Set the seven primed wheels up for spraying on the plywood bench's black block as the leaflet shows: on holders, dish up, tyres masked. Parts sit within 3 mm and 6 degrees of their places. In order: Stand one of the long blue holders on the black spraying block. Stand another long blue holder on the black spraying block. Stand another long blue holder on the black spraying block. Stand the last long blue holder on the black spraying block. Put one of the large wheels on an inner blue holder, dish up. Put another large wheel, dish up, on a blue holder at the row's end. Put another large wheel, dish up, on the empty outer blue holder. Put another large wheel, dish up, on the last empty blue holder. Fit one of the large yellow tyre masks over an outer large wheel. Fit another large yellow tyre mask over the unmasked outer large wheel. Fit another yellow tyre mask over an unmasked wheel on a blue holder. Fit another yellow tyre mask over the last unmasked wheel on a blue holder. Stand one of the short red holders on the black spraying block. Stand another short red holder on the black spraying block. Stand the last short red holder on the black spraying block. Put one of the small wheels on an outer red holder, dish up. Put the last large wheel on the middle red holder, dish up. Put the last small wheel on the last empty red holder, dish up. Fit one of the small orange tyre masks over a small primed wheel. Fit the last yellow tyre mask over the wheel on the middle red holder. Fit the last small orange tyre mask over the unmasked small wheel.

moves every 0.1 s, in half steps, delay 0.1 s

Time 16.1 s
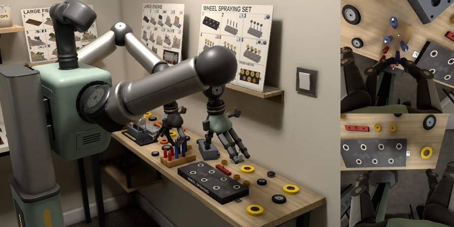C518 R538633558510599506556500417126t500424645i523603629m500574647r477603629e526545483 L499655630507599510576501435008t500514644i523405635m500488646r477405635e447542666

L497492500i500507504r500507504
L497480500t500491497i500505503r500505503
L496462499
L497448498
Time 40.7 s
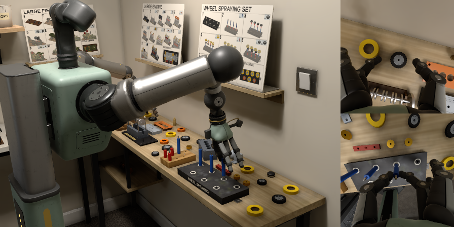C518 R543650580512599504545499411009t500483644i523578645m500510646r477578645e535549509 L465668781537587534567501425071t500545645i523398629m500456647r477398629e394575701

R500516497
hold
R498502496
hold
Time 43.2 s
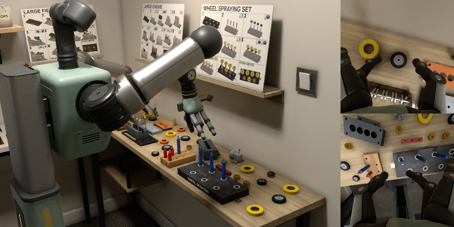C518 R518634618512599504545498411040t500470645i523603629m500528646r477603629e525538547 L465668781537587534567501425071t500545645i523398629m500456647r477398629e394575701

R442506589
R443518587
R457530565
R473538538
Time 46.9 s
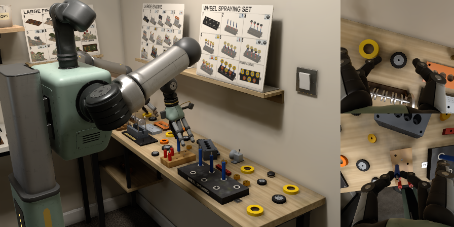C518 R502649644512599504546498411009t500486644i523589640m500512646r477589640e512549575 L465668781537587534567501425071t500545645i523398629m500456647r477398629e394575701

R504482471
R511486436
R517488407
R522490393
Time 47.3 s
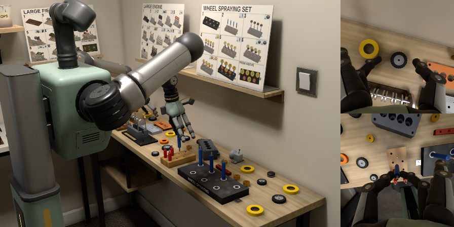C518 R503644637512599504546498411009t500486644i523587641m500512646r477587641e516545568 L465669781537587534567501425071t500545645i523398629m500456647r477398629e394575701

R524492392
R529494393e538488412
R533496398e532488410
R539498400
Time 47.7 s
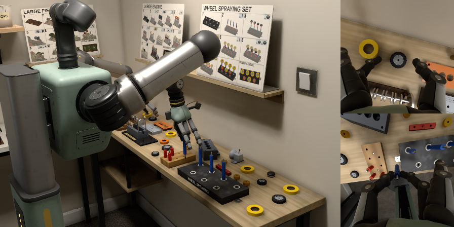C518 R509643615512599505546499411009t500486644i523587641m500512646r477587641e526542549 L465668781537587534567501425071t500545645i523398629m500456647r477398629e394575701

R546498403
R551498414
R554498420499500502500
R562500419
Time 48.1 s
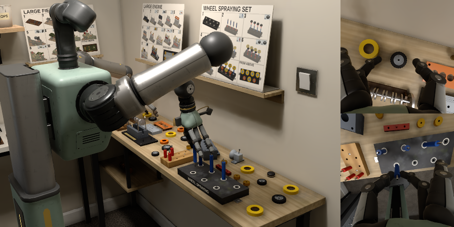C518 R517642597512599505546499411009t500486644i523587641m500512646r477587641e532542528 L465668781537587534567501425071t500545645i523398629m500456647r477398629e394575701

R571500420e503510412
R577500422
R581500427
R580504432
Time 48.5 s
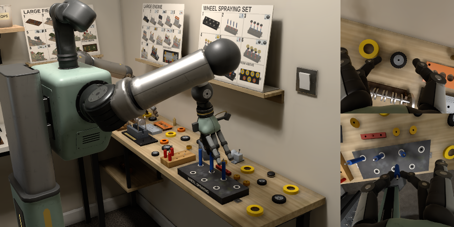C518 R534643578512599505546499411009t500486644i523587641m500512646r477587641e533545507 L465668781537587534567501425071t500545645i523398629m500456647r477398629e394575701

R577506437
R559508454498500499500
R538508470
R518506485
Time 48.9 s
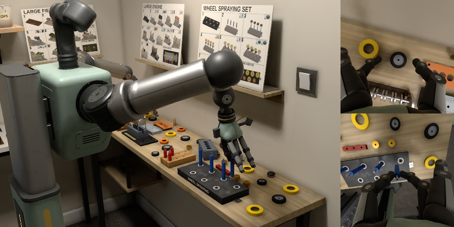C518 R549644567512599505546499411009t500486644i523587641m500512646r477587641e532549494 L465668781537587534567501425071t500545645i523398629m500456647r477398629e394575701

R503502495
hold
hold
hold
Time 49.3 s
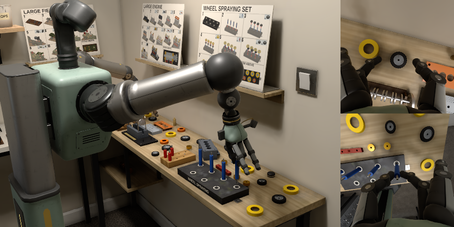C518 R553645564512599504546498411009t500486644i523587641m500512646r477587641e532550492 L465668781537587534567501425071t500545645i523398629m500456647r477398629e394575701

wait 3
R498504499
R500510500
R501512498
R500510497
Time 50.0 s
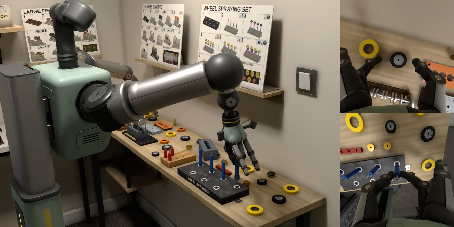C518 R553646564512599504546498411009t500486644i523587641m500512646r477587641e533551493 L465668781537587534567501425071t500545645i523398629m500456647r477398629e394575701

R498512496e501500508
R498512496
R498506499
hold
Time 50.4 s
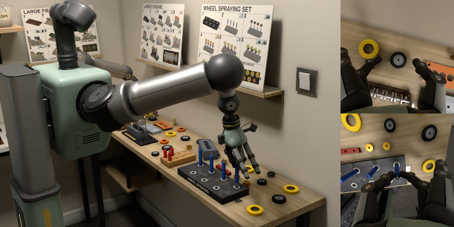C518 R553649564512599504546498411009t500486644i523587641m500512646r477587641e533551494 L465668781537587534567501425071t500545645i523398629m500456647r477398629e394575701

hold
R500508497
R500516497
R500518497
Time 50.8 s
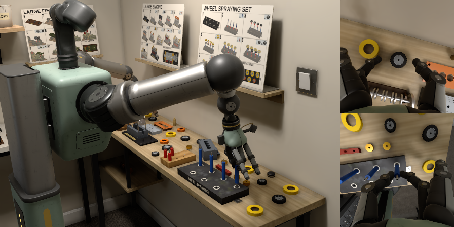C518 R553649564512599504546498411009t500486644i523587641m500512646r477587641e533552494 L465668781537587534567501425071t500545645i523398629m500456647r477398629e394575701

R498516496
R498510496
hold
hold
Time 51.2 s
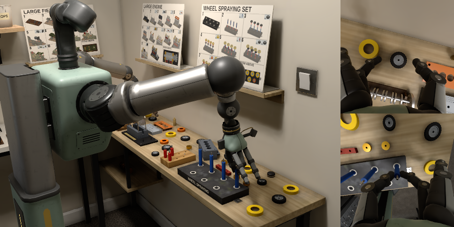C518 R553653564512599504546498411009t500486644i523587641m500512646r477587641e534553494 L465668781537587534567501425071t500545645i523398629m500456647r477398629e394575701

L503510495t500498500m500502500
L505524493t500495500m500505500
L505530493t500491500m500509500
L502526497t500489500m500511500
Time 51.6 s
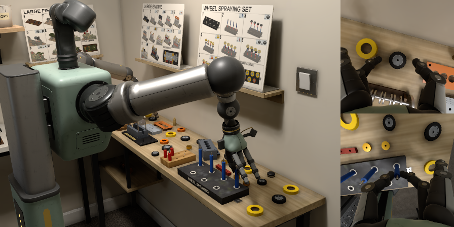C518 R552653564512599504546498411009t500486644i523587641m500512646r477587641e534553494 L466671780537587534567501425069t500544645i523398629m500458647r477398629e395577701

L500518497t500488500m500512500
L500508497t500489500m500511500
L495506497t500496499i500501501m500505499r500501501
Lt500495499i500505504m500505499r500505504
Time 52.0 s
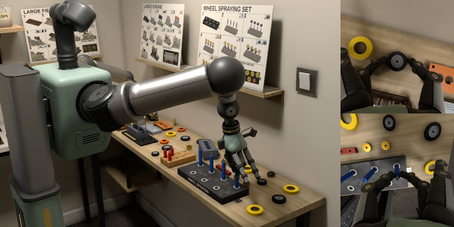C518 R552653564512599504546498411009t500486644i523587641m500512646r477587641e534553494 L467675780538586534566501425046t500534645i523398629m500470647r477398629e396579701

Lt500495499i500506505m500505499r500506505
Li500506505r500506505
Rt500507497m500490496 L493504500i500506505r500506505
R498498499t500502499m500497499 L493496500i500505504r500505504
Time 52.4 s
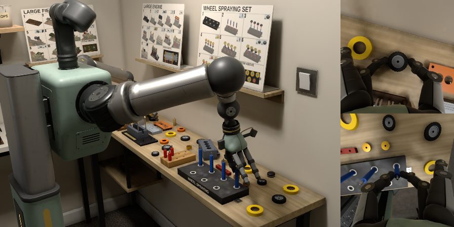C518 R553653564512599504546498411009t500486644i523587641m500512646r477587641e534553494 L467675780538586534566500425044t500533645i523402633m500472646r477402633e396579701

R500496500t500499500m500501500 L494484498i500503502r500503502
L500468490r500501500
R498494499t500499500 L507454473500504500500
R498488496t500499500m500500499 L516448446500510500500i500501501r500502501
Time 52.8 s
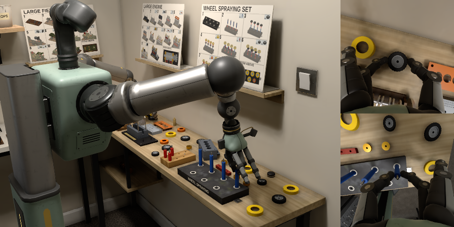C518 R553653564512599504546498411012t500485645i523587641m500514646r477587641e534553494 L466672779537587534567501425043t500532645i523408637m500471647r477408637e394577701

R498478496t500497500m500503500 L526446418500514500500
R500462497t500492500i500505497m500507500r500505497 L531454404500514500500
R498452499t500489500i500508494m500511500r500508494 L535460398500514500500i500500499
R501466498t500488500m500512500 L535468398499516502500
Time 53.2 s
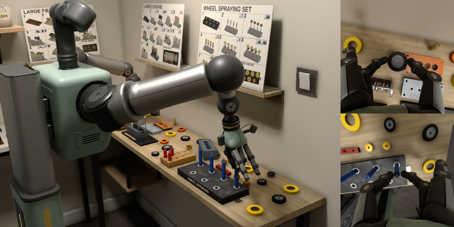C518 R553648564512599504546498411017t500482645i523588641m500517646r477588641e533551493 L472662764540586531560501420043t500532645i523408638m500471647r477409638e385569701

R504484498t500487500i500508494m500512500r500508494 L535472395499516502500e492478497
R509496494501500498500t500487500i500509493m500512500r500509493 L535478395500516500500i500501500e494488498
R518500488505500493500t500487500i500508494m500512500r500508494 L536478393500516500500e500500500
R543510474508500486500t500487500m500513500 L534480397499516502500
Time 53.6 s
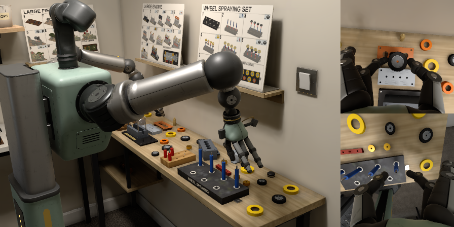C518 R553644564512599504546498411041t500470645i523596635m500529646r477596635e532550492 L478656745542586527552501414043t500532645i523408637m500471647r477409638e381566700

R568520462511500478500t500490500m500510500 L535480398498516499500
R575528460512500476500t500493500i500502498r500502498e493556444 L537480396498516499500
R569532461511500478500e492564445 L535482395499516502500
R569540461512500476500e487558449 L537484396500516500500
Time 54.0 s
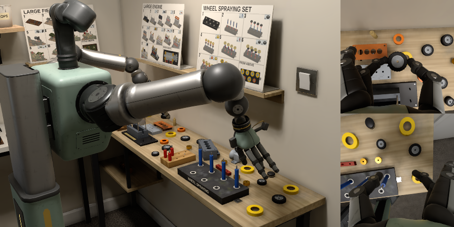C518 R567648558526596511545498411068t500457645i523601631m500542646r477601631e530557482 L487652719546586521540501408043t500532645i523410638m500471647r477409638e383565700

R572550460513500475500i500503497r500503497e483560448 L535486395500516500500
R560558467511500478500e484556460 L534486397500516500500
R544560475510500483500 L534486399500514500500
R525550486506500487500 L533488398499516502500
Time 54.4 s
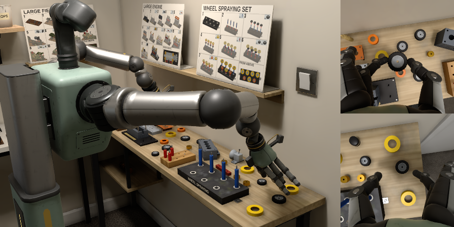C518 R582658550541589519545498411071t500455645i523601631m500543646r477601631e527569471 L496649697548586516529502404043t500532645i523410638m500471647r477409638e391561699

R509532494 L532490400499516502500
R501516498 L534488397498516499500e566480483
R497504500 L535488395498516499500
L535486398500516500500
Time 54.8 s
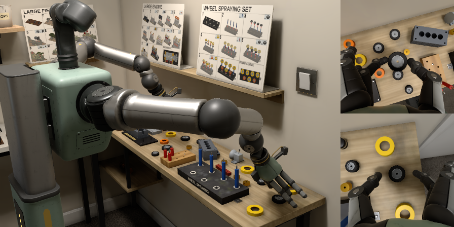C518 R586666548545587521545498411071t500455645i523601631m500543646r477601631e527574470 L504647675549587510517501402043t500532645i523410638m500471647r477409638e404557697

L534488397500516500500
L535490395500516500500
L534490397500516500500e577484461
L533490398498516499500e576484455
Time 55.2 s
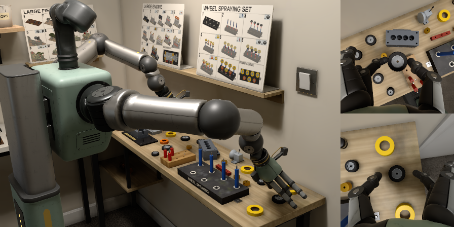C518 R586666548545587521545498411071t500455645i523601631m500543646r477601631e526574469 L512644652550587504505501400043t500532645i523410638m500471647r477409638e420554691

L534490397498514499500
L534492397500514500500
L534492397500516500500
L534496399500516500500
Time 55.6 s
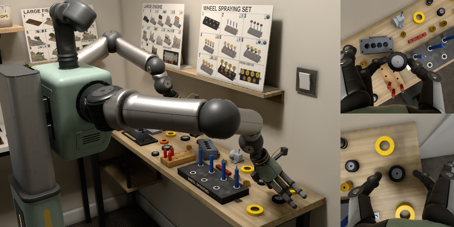C518 R586666548545587521545498411071t500455645i523601631m500543646r477601631e526573469 L520643629550587498494501400043t500532645i523410638m500471647r477409638e436551681

L532500403500516500500
L524506421500512497500
L515510447500508497500
L507508476
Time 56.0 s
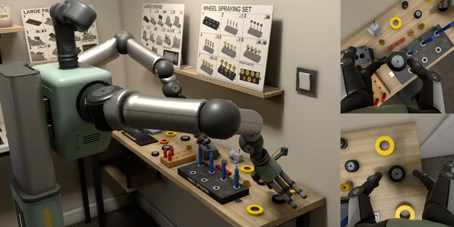C518 R586666548545587521545498411071t500455645i523601631m500543646r477601631e527573469 L527643608549587493483501401043t500532645i523410638m500471647r477409638e449552669

L500504490
L498500499
hold
hold
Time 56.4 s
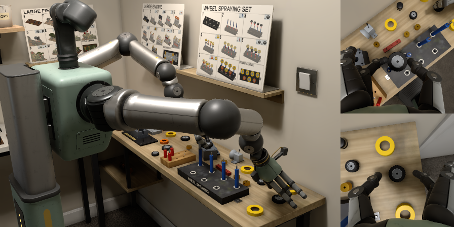C518 R586666548545587521545498411071t500455645i523601631m500543646r477601631e527573470 L529644605550586492482501402043t500532645i523410638m500471647r477409638e452553667

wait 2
L496498502
R496496502 L495500504
R497496505 L494500505
hold
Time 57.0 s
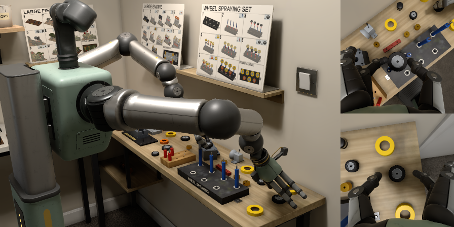C518 R586666548545587521545498411071t500455645i523601631m500543646r477601631e527573469 L529645605550586492482501402043t500532645i523410638m500471647r477409638e452553667

hold
hold
hold
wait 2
L507498476
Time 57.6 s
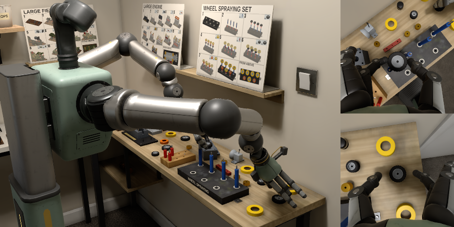C518 R586666549545587521545498411071t500455645i523601631m500543646r477601631e527573470 L528645605550586492482501402043t500532645i523410638m500471647r477409638e451553667

L517500451
L516502450
L509504463
L504504481
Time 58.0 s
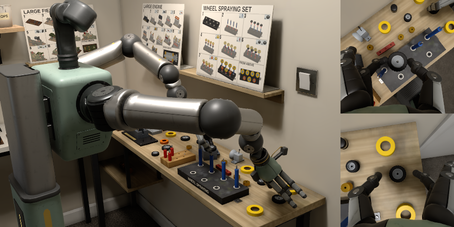C518 R586666549545587521545498411071t500455645i523601631m500543646r477601631e527573470 L532645597549587492482501402043t500532645i523410638m500471647r477409638e456554661

L499504494
L497508500
L496510502
L497512500
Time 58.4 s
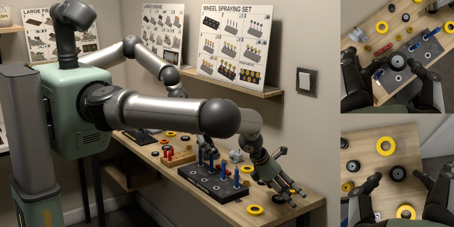C518 R586666549545587521545498411071t500455645i523601631m500543646r477601631e527573470 L532647595550586492482501402043t500532645i523410638m500471647r477409638e458555659

L497512500
L497512500
L496510502
L497506500
